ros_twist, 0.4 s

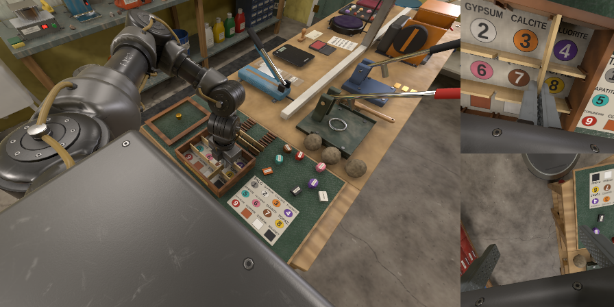R 326 -209 415, 0 0 -100, 0 100 0, 110. L 376 319 62, 0 0 -100, -5 -100 0, 3. Base. Head 42 55. Camera 104 48 681, 42 38 -82, 67 -74 0

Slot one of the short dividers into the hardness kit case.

right_twist: {linear: {x: 0.000, y: 0.000, z: 0.000}, angular: {x: 0.00, y: 0.00, z: 0.00}}
right_gripper: {position: 0.110}
left_twist: {linear: {x: 0.001, y: 0.001, z: -0.041}, angular: {x: 0.00, y: 0.00, z: 0.00}}
left_gripper: {position: 0.000}
cmd_vel: {linear: {x: 0.000, y: 0.000}, angular: {z: 0.000}}
head: {pan: 0.00, tilt: 0.00}
